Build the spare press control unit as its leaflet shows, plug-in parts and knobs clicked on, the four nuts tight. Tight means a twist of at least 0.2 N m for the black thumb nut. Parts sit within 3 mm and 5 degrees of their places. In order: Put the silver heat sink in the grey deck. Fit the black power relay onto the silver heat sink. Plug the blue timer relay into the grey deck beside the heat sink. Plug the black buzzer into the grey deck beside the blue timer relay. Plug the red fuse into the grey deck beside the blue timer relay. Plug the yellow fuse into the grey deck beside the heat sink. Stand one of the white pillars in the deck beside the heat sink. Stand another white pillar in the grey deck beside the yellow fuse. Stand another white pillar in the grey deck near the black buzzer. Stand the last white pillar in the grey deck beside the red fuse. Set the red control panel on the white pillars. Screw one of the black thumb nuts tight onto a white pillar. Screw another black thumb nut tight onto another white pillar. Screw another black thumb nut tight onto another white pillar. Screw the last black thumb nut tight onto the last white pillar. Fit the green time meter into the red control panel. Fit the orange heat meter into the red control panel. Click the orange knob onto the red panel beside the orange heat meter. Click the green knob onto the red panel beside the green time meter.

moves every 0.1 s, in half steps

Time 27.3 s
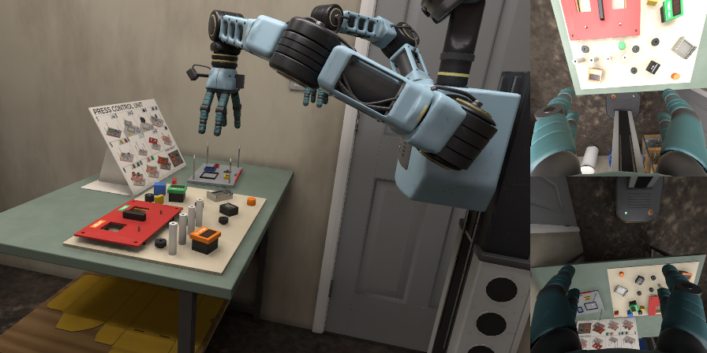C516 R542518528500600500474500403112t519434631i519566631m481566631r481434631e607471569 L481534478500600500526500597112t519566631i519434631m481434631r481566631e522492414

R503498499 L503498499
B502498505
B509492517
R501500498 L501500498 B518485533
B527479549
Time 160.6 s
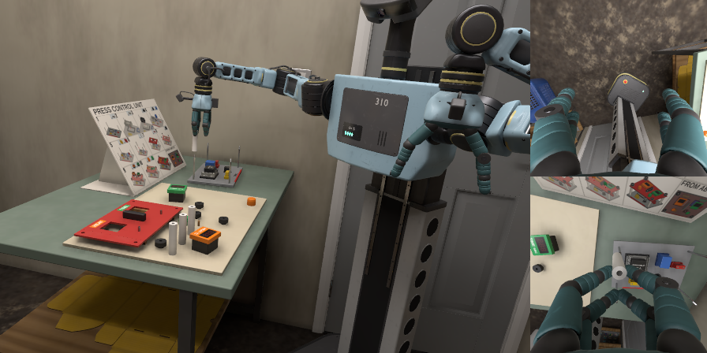C516 R452560583499600502499498600010t518488630i519514631m481505628r481495628e524511609 L581534402500600500409500541112t519566631i519434631m481434631r481566631e650510390

R501514511502504501500
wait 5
R503498499
hold
hold
Rt500524487i500460471
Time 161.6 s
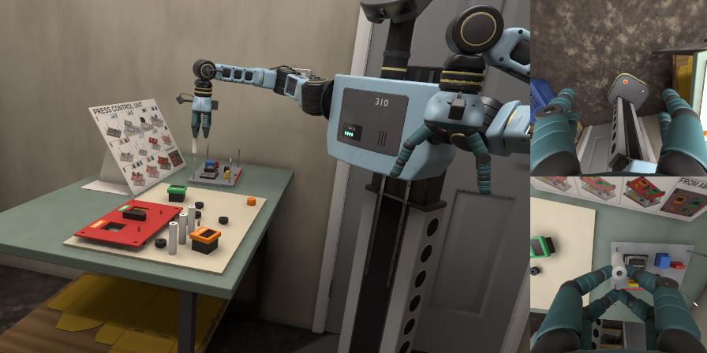C516 R452561584498600503500497600010t518488630i519513631m481505628r481495628e524511609 L581534402500600500409500541112t519566631i519434631m481434631r481566631e650510390

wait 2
R501504498502500501500
R501510496506500500500
R501514496
R503516499
R502516501
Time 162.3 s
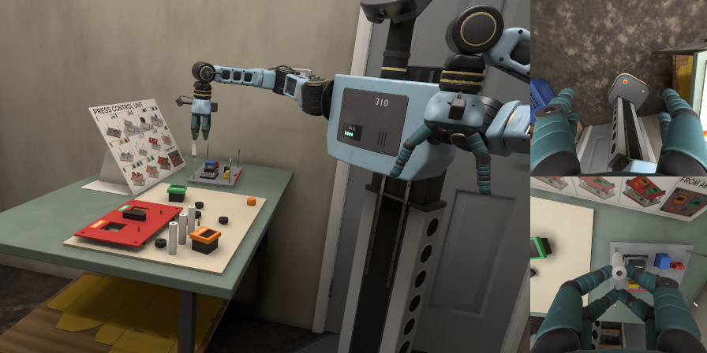C516 R452563583499600506500494600010t518488630i519513631m481505628r481495628e524511609 L581534402500600500409500541112t519566631i519434631m481434631r481566631e650510390

R502516501
R502514501
R503514499
hold
hold
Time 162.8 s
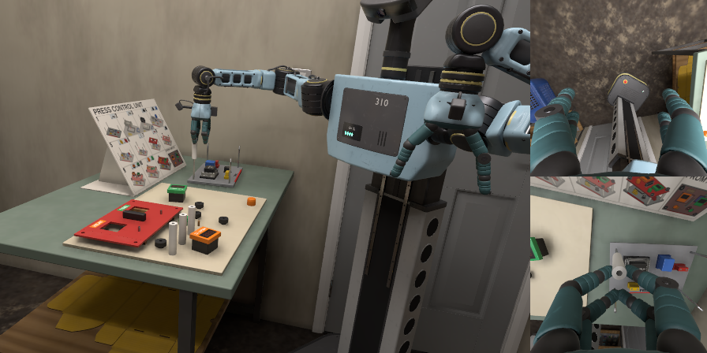C516 R452567583499600506500494600010t518488630i519513631m481505628r481495628e523510608 L581534402500600500409500541112t519566631i519434631m481434631r481566631e650510390

R502500501
hold
hold
R502518501
R502540501
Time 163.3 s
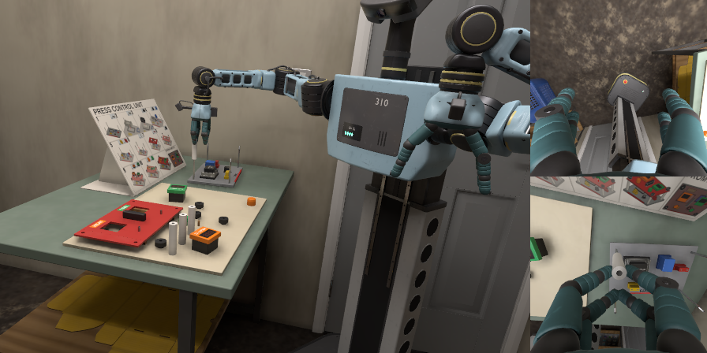C516 R452567583499600506500494600010t518488630i519513631m481505628r481495628e523510608 L581534402500600500409500541112t519566631i519434631m481434631r481566631e650510390

R502558501
R504564501
R504566501
R502564501
R503552499
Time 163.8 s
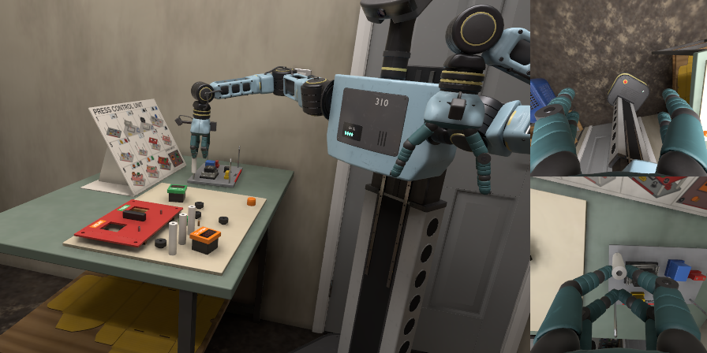C516 R452581583499600506500494600010t518488630i519513631m481505628r481495628e522510608 L581534402500600500409500541112t519566631i519434631m481434631r481566631e650510390

R503538499e494506498
R503520499e498506499
Ri500459470e500506500
hold
hold
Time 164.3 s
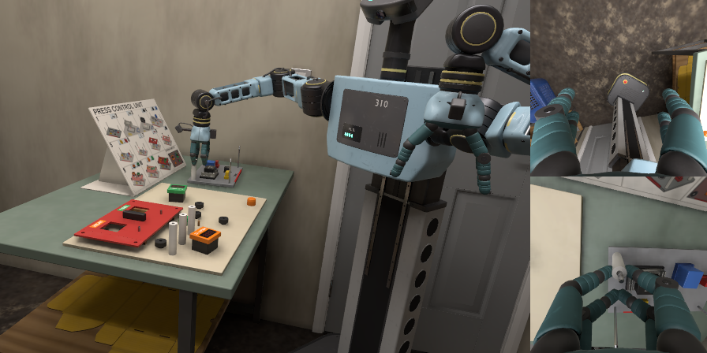C516 R452586583498600506500494600010t518487630i519514631m481505628r481495628e521511608 L581534402500600500409500541112t519566631i519434631m481434631r481566631e649510390

hold
Rt500518492i500467480m500477485r500523485
Rt500506498i500488495m500492496r500508496
Rt500499500i500501500m500501500r500499500
Rt500497500i500503500m500503500r500497500
Rt500495500i500504500m500505500r500495500
Rt500489500i500509499m500513501r500487501
Rt500492500i500509499m500514502r500487502
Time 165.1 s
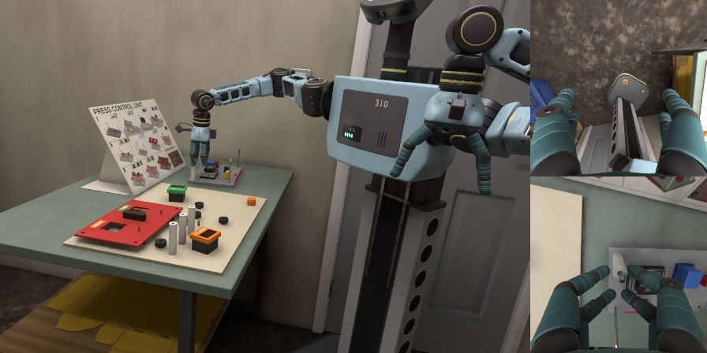C516 R452586583498600506500494600026t518479630i519521631m481514629r481486629e521511608 L581534402500600500409500541112t519566631i519434631m481434631r481566631e649510390

Rt500495500i500505499m500512502r500489502
Rt500499501i500501500r500493502
Rm500504501
hold
hold
Rr500499500
Rm500501500
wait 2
R502476501t500499500i500501500m500501500r500499500
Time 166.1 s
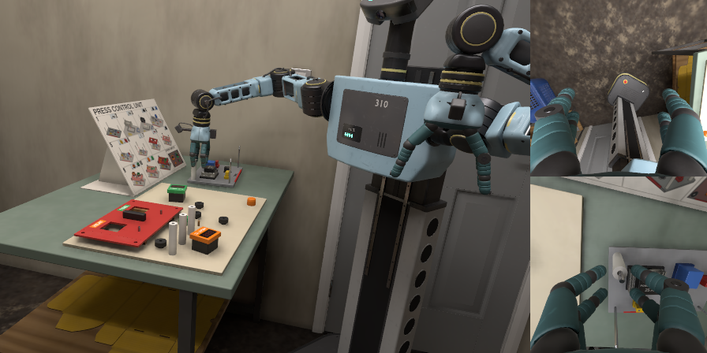C516 R452586583498600506500494600031t518476631i519524631m481524631r481476631e521511608 L581534402500600500409500541112t519566631i519434631m481434631r481566631e649510390

R503452499
R504424489500496500500
R508414471500488500500m500501500
R513426437500476500500
R518448403501466498500e473510491
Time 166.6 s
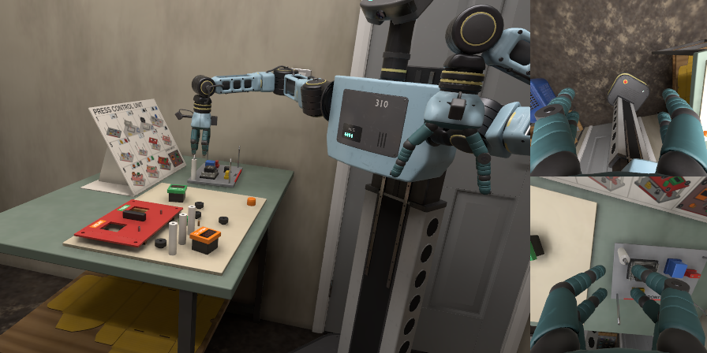C516 R452572579497600506494494600033t518475631i519525631m481525631r481475631e523510608 L581534402500600500409500541112t519566631i519434631m481434631r481566631e649510390

R521470379499458496500
R520482370499454496500
R521488368499452497500
R523492368499452497500
R525494367499452497500
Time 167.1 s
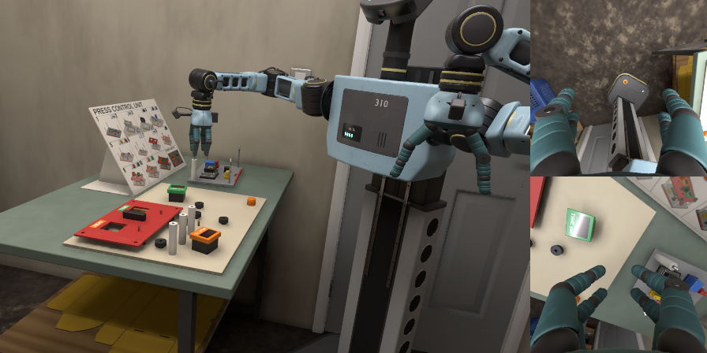C516 R456568555498600506466494594033t518475631i519525631m481525631r481475631e512513603 L581534402500600500409500541112t519566631i519434631m481434631r481566631e649510390

R525494367497452497500
R523496368497454497500
R523498368497454497500
R523502368497454497500
R523504368496452499500
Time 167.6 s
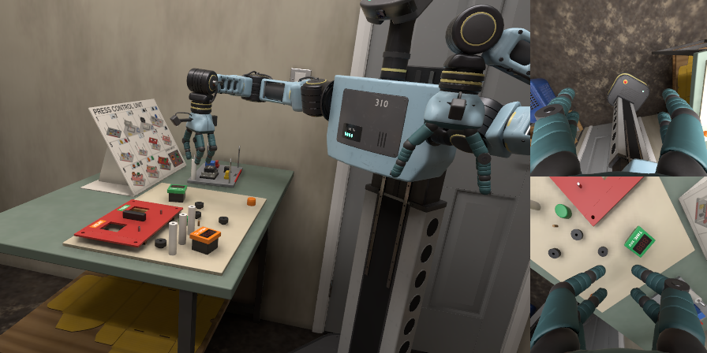C516 R461567524498600504433496574033t518475631i519525631m481525631r481475631e495518590 L581534402500600500409500541112t519566631i519434631m481434631r481566631e650510390

R523508368496452499500e432520408
R523510368496452499500
R523514368497454497500
R522520370496454499500
R520528376496456499500
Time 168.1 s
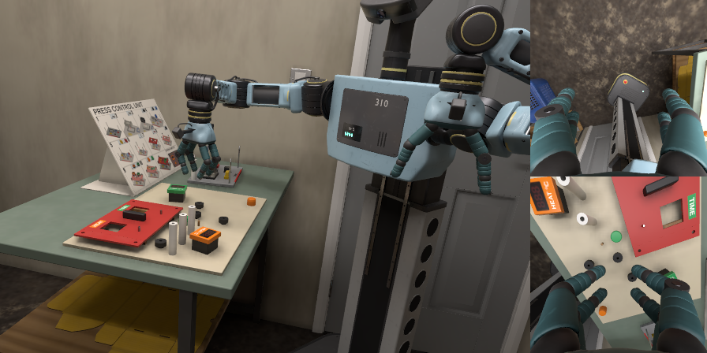C516 R465570495499600502412498547033t518475631i519525631m481525631r481475631e482523569 L581534402500600500409500541112t519566631i519434631m481434631r481566631e650510390

R519536386496458499500
R516540413496468499500
R511538442496478499500
R505528472
hold
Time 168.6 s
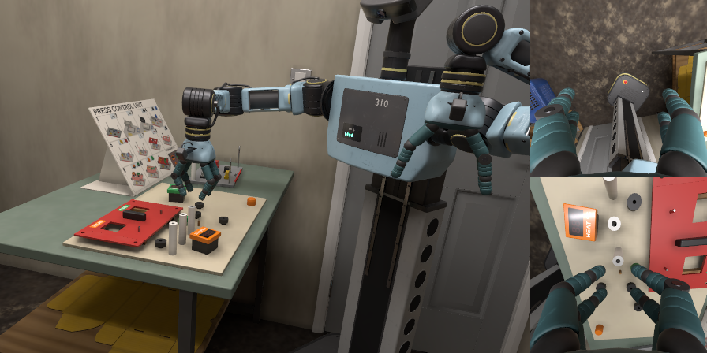C516 R468578477501600501403500526033t518475631i519525631m481525631r481475631e478527553 L581534402500600500409500541112t519566631i519434631m481434631r481566631e650510390

hold
hold
hold
hold
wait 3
R501518504
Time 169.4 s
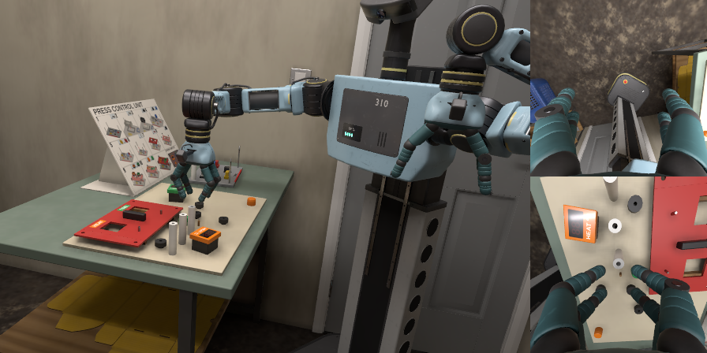C516 R468578477500600500403500526033t518475631i519525631m481525631r481475631e478528553 L581534402500600500409500541112t519566631i519434631m481434631r481566631e650510390

R501536504499500502500
R501548504
R501546503
R501532503
hold
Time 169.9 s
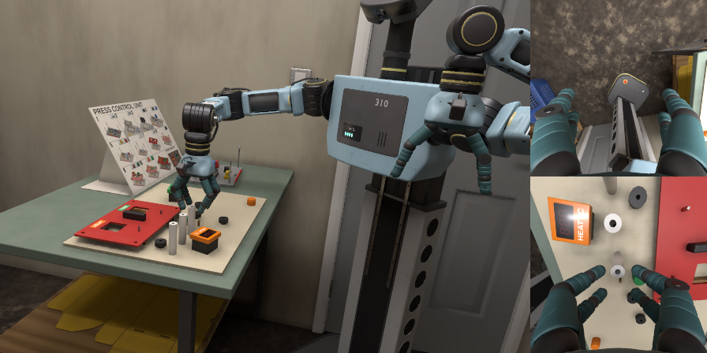C516 R468587477500600500403500526033t518475631i519525631m481525631r481475631e479530553 L581534402500600500409500541112t519566631i519434631m481434631r481566631e650510390

hold
hold
Rt500506500i500494500m500495500r500506500
Rt500512500i500488500m500488500r500512500
R502498501t500511500i500488500r500512500
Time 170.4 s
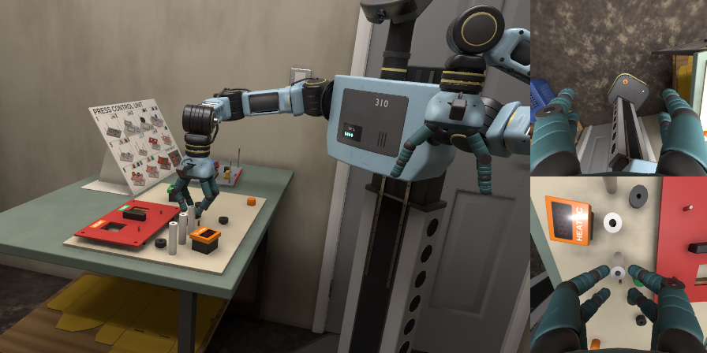C516 R468587477500600500403500526018t518483631i519518631m481519631r481482631e479531553 L581534402500600500409500541112t519566631i519434631m481434631r481566631e650510390

Rt500506500i500495500m500495500r500506500
Rt500501500i500500499m500495500r500504500
Rt500510496i500486494m500488495r500512495
Rt500517492i500474488m500477489r500523488
Rt500518491i500472486m500478487r500523486
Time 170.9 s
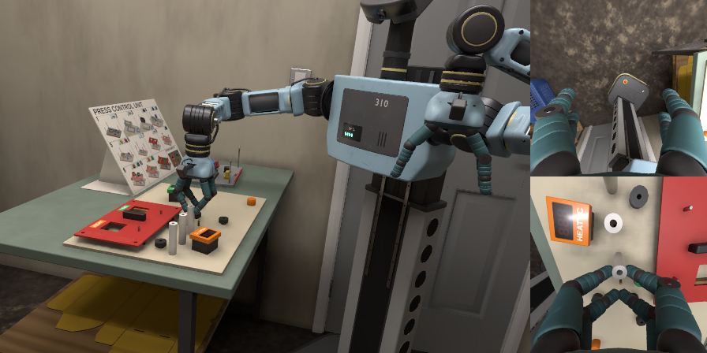C516 R468587477500600500403500526011t518487631i519514631m481506628r481495628e479531553 L581534402500600500409500541112t519566631i519434631m481434631r481566631e650510390

Rt500516493i500475489m500485493r500515492
Rt500512495i500481492m500491496r500510495
Rt500507498i500488496m500498499r500503499
Rt500505499i500490497m500500499r500501500
Rm500501500r500501500
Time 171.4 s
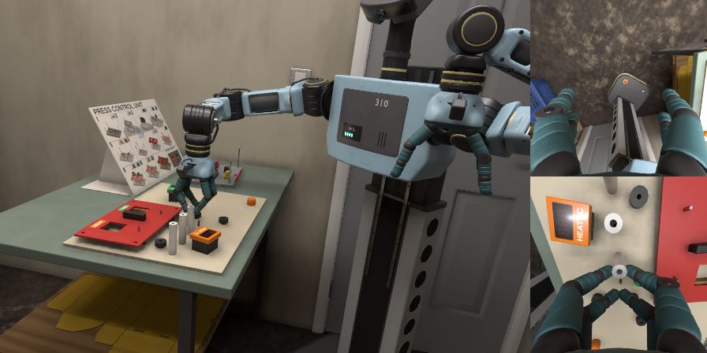C516 R468587477500600500403500526012t518487631i519515631m481507628r481494628e479531553 L581534402500600500409500541112t519566631i519434631m481434631r481566631e650510390

Ri500491497r500501500
Rt500505498r500499500
Ri500492497m500500501
R501496503i500493497r500499500
R501486503m500501500
R501470503m500501500
R502454501t500504499
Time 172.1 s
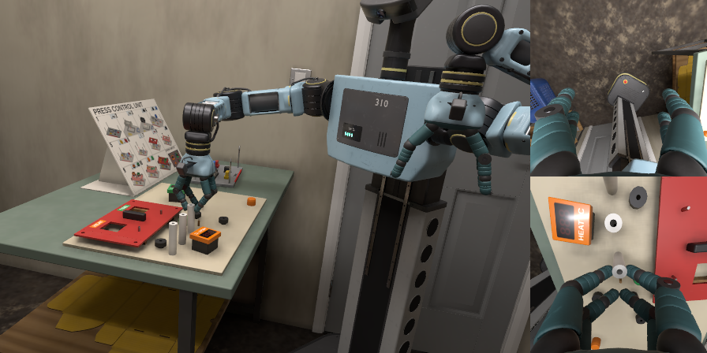C516 R468585477500600500403500526012t518487631i519515631m481509629r481493629e479530554 L581534402500600500409500541112t519566631i519434631m481434631r481566631e650510390

R502440501
R501422503t500505498i500491497m500499500r500501500
R501410503
R501418503m500498500
R502436501t500506498i500490497m500497499r500502499
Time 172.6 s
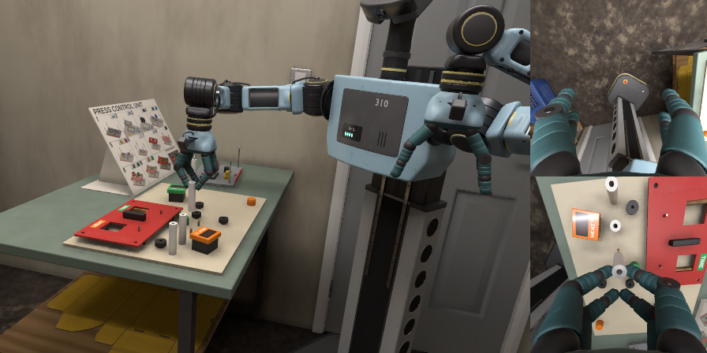C516 R468569477499600500403499526012t518487631i519515631m481509629r481493629e478525553 L581534402500600500409500541112t519566631i519434631m481434631r481566631e650510390

R500462500t500507497i500488495m500496498r500504498
Rt500505499i500492498m500501500r500499500
Rm500501500r500499500
R501498503
Ri500492497
Rt500504498i500493497m500501500
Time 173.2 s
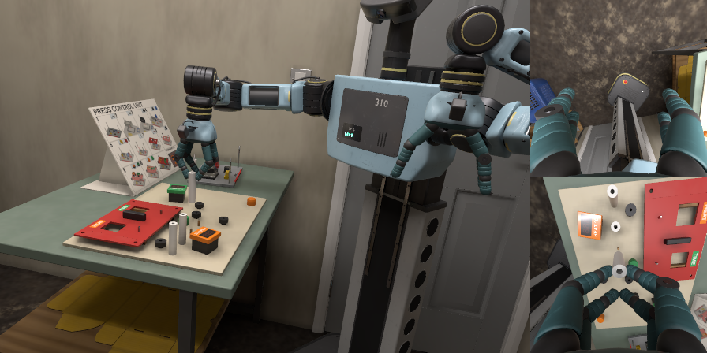C516 R468565477500600500403500526012t518487632i519515631m481509629r481493629e477523552 L581534402500600500409500541112t519566631i519434631m481434631r481566631e650510390

R491496508t500507497i500488495m500496499r500504499
R472490516500504500500t500512495i500482492m500490496r500510496
R443482532500508500500t500513494i500479490m500487494r500512494
R419474547499514502500t500514494r500512494
R403470563499518502500
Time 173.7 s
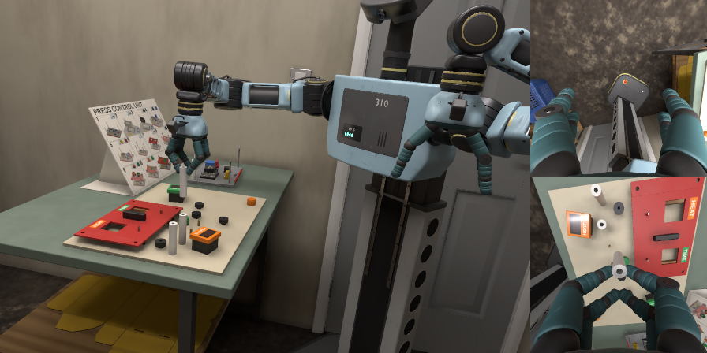C516 R460562481500600500405500530010t518488631i519514631m481507628r481495628e478522555 L581534402500600500409500541112t519566631i519434631m481434631r481566631e650510390

R398468574499520502500t501514494i500477489m500487493r500513493
R399468582499522502500t501517492i500473486m500483490r500517490
R405468591499522502500t500519490i500470483m500479487r500520487
R416470601501524503500t500522489i500467480m500476485r500523485
R429474613501526503500t500524487i500464476m500473481r500526481
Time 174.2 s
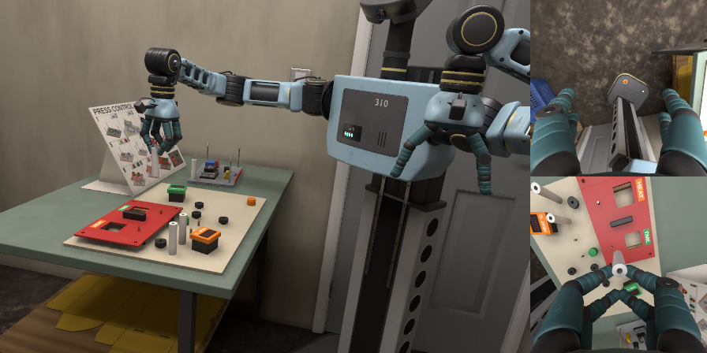C516 R441556496500600499410500543009t519489630i519513631m481506628r481496628e479519562 L581534402500600500409500541112t519566631i519434631m481434631r481566631e650510390

R449478622501528503500t500520488i500470478m500470478r500530478
R471484632501530503500
R496492633501530503500t500497503i500503503m500502503r500498503
R519496635501528503500
R538498628499526502500t500499503i500501503m500501503r500499503
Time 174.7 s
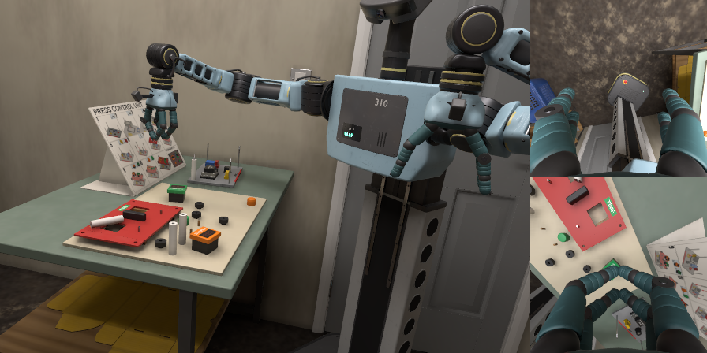C516 R433553526498600500422498562000t519493630i519507630m481508630r481494630e486518579 L581534402500600500409500541112t519566631i519434631m481434631r481566631e650510390

R556500624500526500500t500502501i500498501m500497501r500502501
R562502611500522500500t500503500i500497500m500496500
R548502573t500507496i500489495m500488494r500512494
R527500534501506498500t500513494i500480490m500480489r500520489
R508500507t500506497i500490495m500490495r500511495
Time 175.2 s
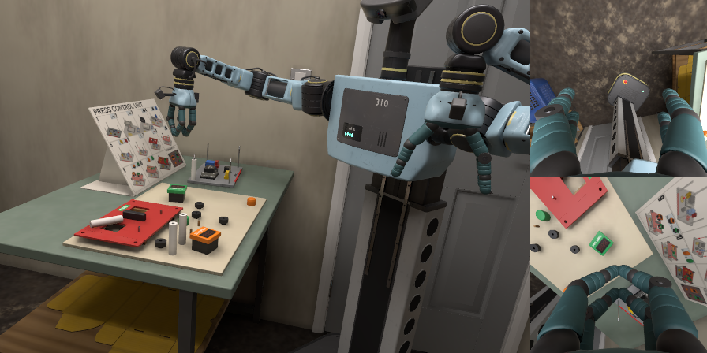C516 R442553545496600500431498572000t519495630i519506631m481506631r481495631e500515595 L581534402500600500409500541112t519566631i519434631m481434631r481566631e650510390

Rt500502499i500496498m500496498r500505498
Ri500497498r500504498
Rt500502499
Rt500502499
Rm500496498 B504504498
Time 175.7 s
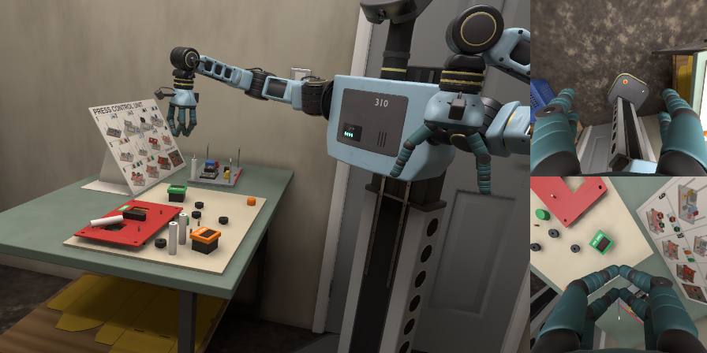C516 R443553545497600500431498572000t519494630i519507631m481507631r481494631e500515595 L581534402500600500409500541112t519566631i519434631m481434631r481566631e650510390

B512512494
B522522489
Rt500502499r500504498 B531531484
B538538481
B543543478
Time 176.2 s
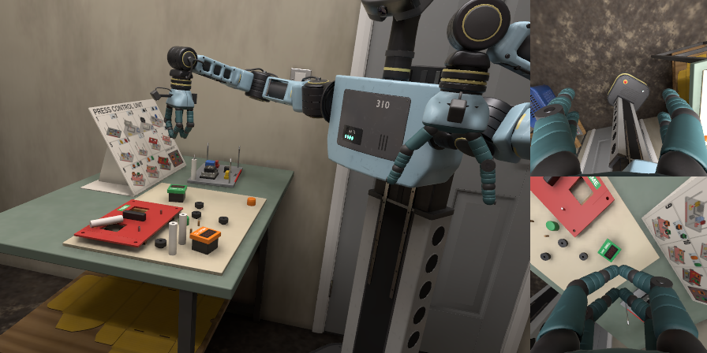C516 R442553535497600500434498575000t519494630i519507630m481507631r481494631e501515582 L574534386500600500411500545112t519566631i519434631m481434631r481566631e642510371

B546546476
Ri500497499 B547547476
B545545477
Rm500496498 B542542479
B536536481
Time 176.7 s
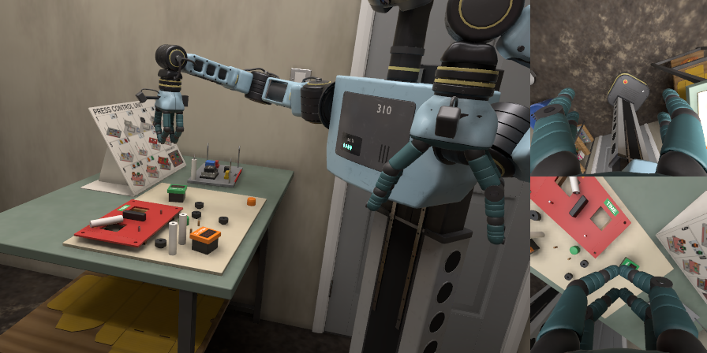C516 R440553515498600501441498580000t519494630i519507631m481507631r481494631e503515557 L558534355500600500415500552112t519566631i519434631m481434631r481566631e626510335

B529529485
B520520490
Rr500503498 B510510495
hold
hold
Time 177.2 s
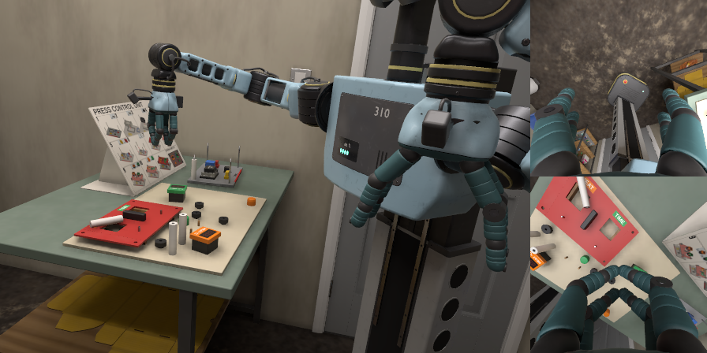C516 R438553507498600501443498582000t519494630i519507631m481507631r481494630e503515548 L552534344500600500416500555112t519566631i519434631m481434631r481566631e618510321

Rm500497498
hold
hold
hold
hold
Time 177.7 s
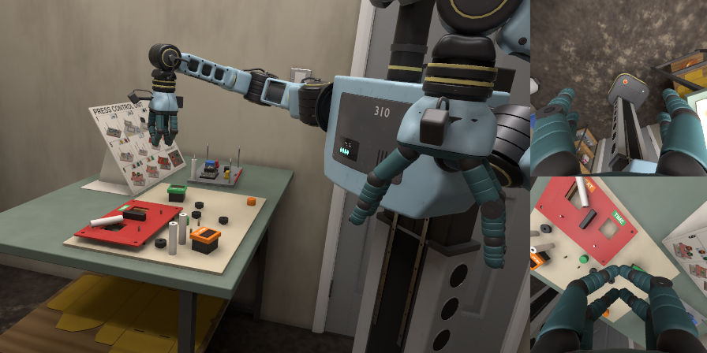C516 R438554508498600500443498582000t519494630i519507631m481507630r481494630e503515548 L552534344500600500416500555112t519566631i519434631m481434631r481566631e618510321

hold
hold
hold
R497498491500514500500
R491498482500530500500t500498500i500500499m500500499r500500499
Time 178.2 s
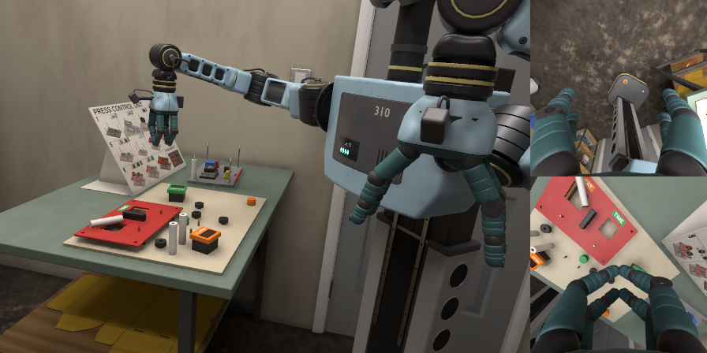C516 R438553508498600500444498583000t519494630i519507631m481507630r481494630e502515548 L552534344500600500416500555112t519566631i519434631m481434631r481566631e618510321

R485498470500552500500t500490501i500509500m500509501r500490501
R479500461499566502500t500483501i500516501m500517501r500482501
R475500456499578502500t500484501i500517501m500517501r500482501
R472500451499582502500t500490500i500511500
R472498451499584502500m500505500
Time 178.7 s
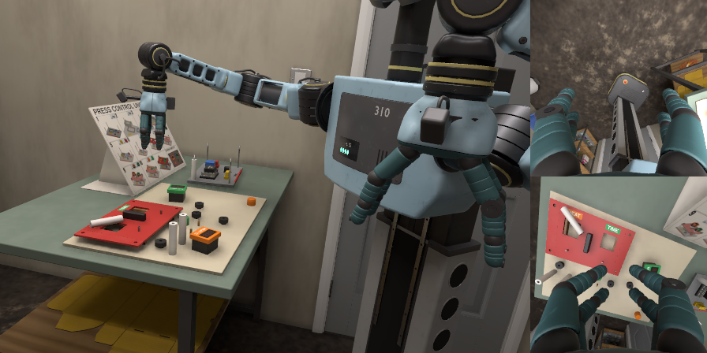C516 R433554500498600501489499599031t519476631i519523631m481524631r481477631e495517542 L552534344500600500416500555112t519566631i519434631m481434631r481566631e618510321

R472498451499586502500r500498500
R472498451499586502500
R472498451499586502500
R473498449499586502500m500499500r500501500
R473498449499586502500t500501500i500499500
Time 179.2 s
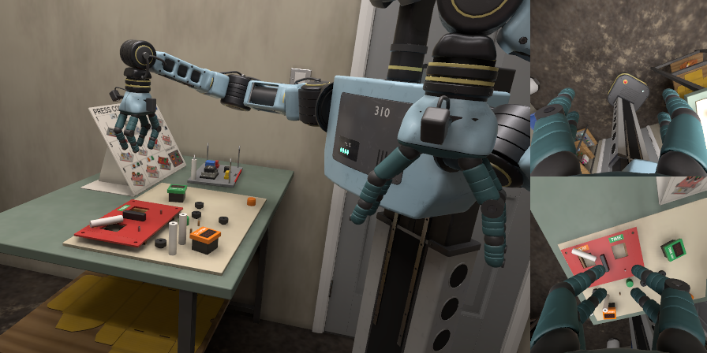C516 R427553489499600502550499587034t519475631i519525631m481525631r481475631e486519533 L552534344500600500416500555112t519566631i519434631m481434631r481566631e618510321

R472500451499586502500
R472500451499584502500e466496451
R472502451499584502500
R472502451499586502500
R472506451499586502500
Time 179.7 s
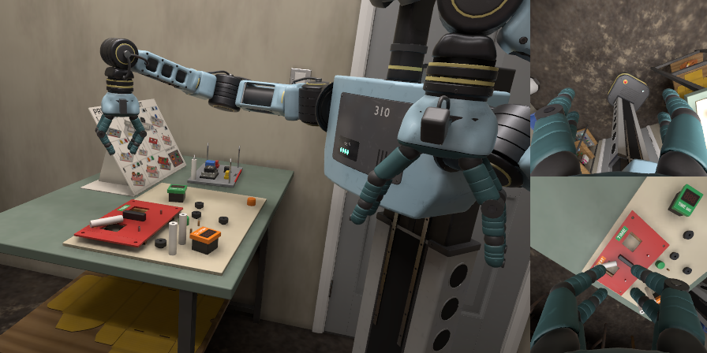C516 R421554479500600502588499547032t519476631i519524631m481524631r481476631e479519522 L552534344500600500416500555112t519566631i519434631m481434631r481566631e618510322

R472510451499586502500
R472514451499584502500
R472518451499586502500
R472522451497586503500
R472528451497586503500
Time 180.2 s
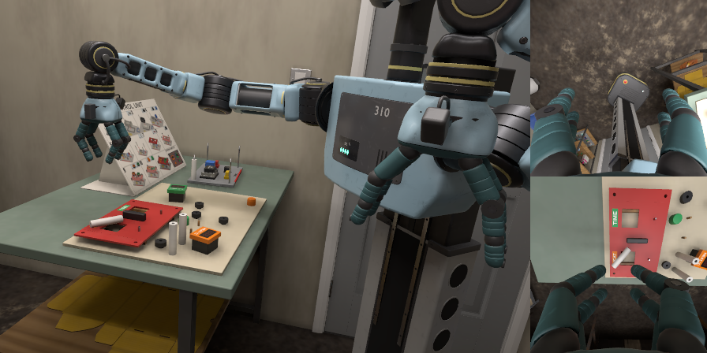C516 R414557467501600502598499478032t519476631i519524631m481524631r481476631e474520510 L552534344500600500416500555112t519566631i519434631m481434631r481566631e618510322

R474538451497584503500
R473550453499582502500
R478572459499572502500
R481590468499558502500
R489602482499534502500
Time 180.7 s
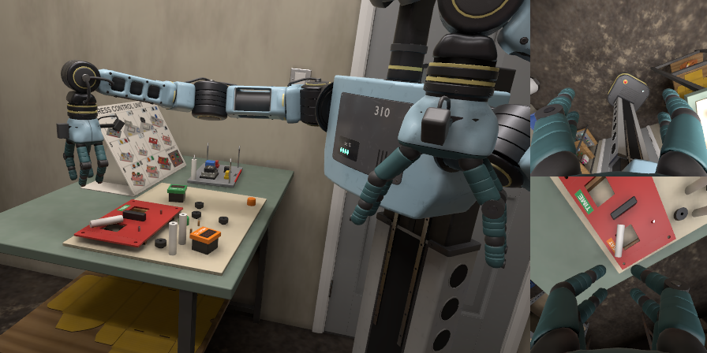C516 R408569458501600501571500429032t519476631i519524631m481524631r481476631e472524499 L552534344500600500416500555112t519566631i519434631m481434631r481566631e618510322

R496600494499516502500
R502588501
R504568501
R504542501
hold
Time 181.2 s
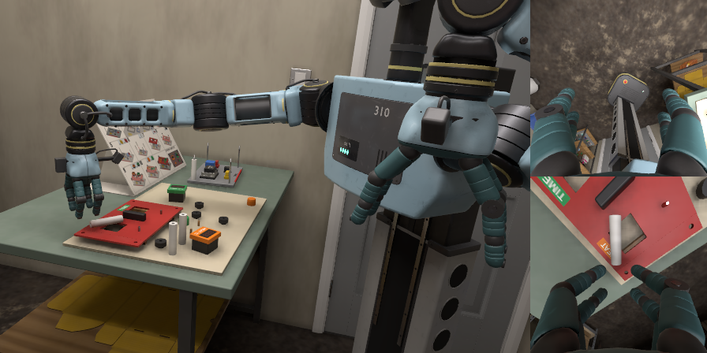C516 R408587457500600500566500424032t519476631i519524631m481524631r481476631e473530497 L552534344500600500416500555112t519566631i519434631m481434631r481566631e618510322

hold
hold
hold
R502512507
R501524509497500501500
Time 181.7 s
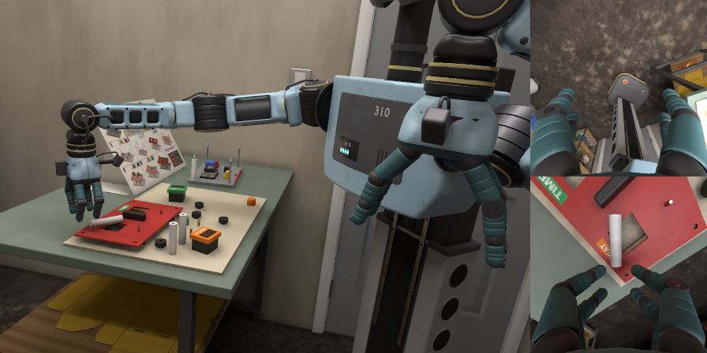C516 R408589457500600500566500425032t519476631i519524631m481524631r481476631e473531498 L552534344500600500416500555112t519566631i519434631m481434631r481566631e618510322

R501534511
R501534509
R502532507
R503528503
R502518501
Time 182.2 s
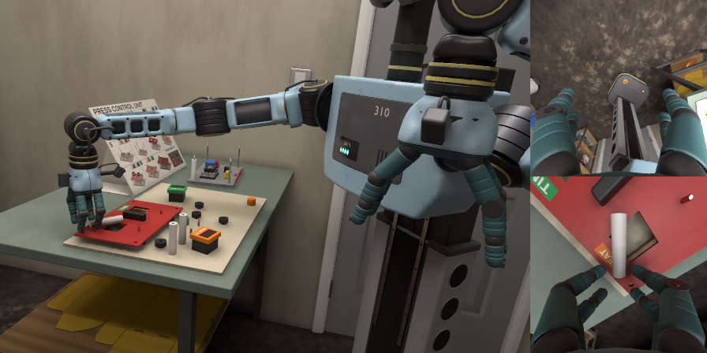C516 R408596458500600499566500425032t519476631i519524631m481524631r481476631e473534498 L552534344500600500416500555112t519566631i519434631m481434631r481566631e618510322

hold
hold
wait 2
R504502501t500505500i500496500m500495500r500505500
hold
Rt500505500i500496500m500495500r500505500
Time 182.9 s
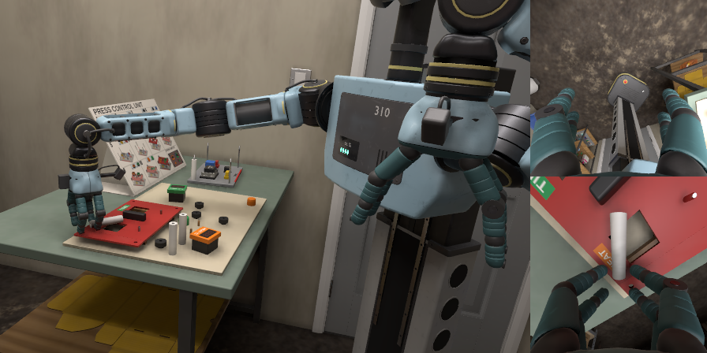C516 R408596458500600500566500425026t519479631i519521631m481521631r481479631e473534498 L552534344500600500416500555112t519566631i519434631m481434631r481566631e618510322

R502502501t500505500i500496500m500495500r500505500
Rt500505500i500496500m500495500r500505500
Rt500505500i500496500m500495500r500505500
Rt500505500i500496500m500495500r500505500
Rt500505500i500496500m500495500r500505500
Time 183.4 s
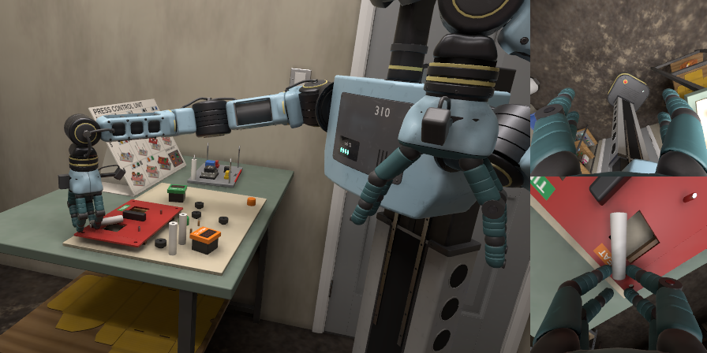C516 R408596458500600500566500425015t519485631i519516631m481514631r481486631e473534498 L552534344500600500416500555112t519566631i519434631m481434631r481566631e618510322

Rt500501500i500501500m500495500r500505500
Ri500501500m500495500r500505500
Rm500495500r500505500
Rm500495500r500505500
R504496501t500501500i500499500m500499500r500501500
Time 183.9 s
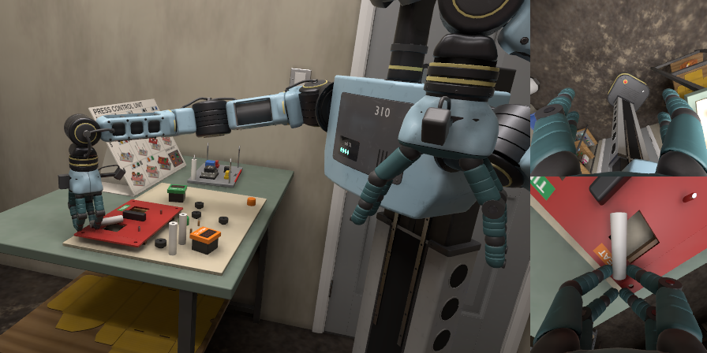C516 R408596458500600500566500425015t519485631i519517631m481508631r481492631e473534498 L552534344500600500416500555112t519566631i519434631m481434631r481566631e618510322

R507484504i500498499m500500499r500500499
R510470508t500502499m500499499r500501499
R511462510i500497499
R515460511i500498500
R516464514
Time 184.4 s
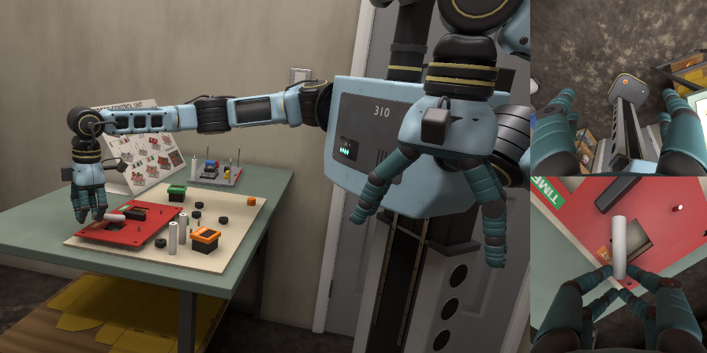C516 R409591459499600499566500425014t519486631i519517631m481507631r481493631e474533502 L552534344500600500416500555112t519566631i519434631m481434631r481566631e618510322

R520466515
R521468520
R525472521
R526476523
R528478524
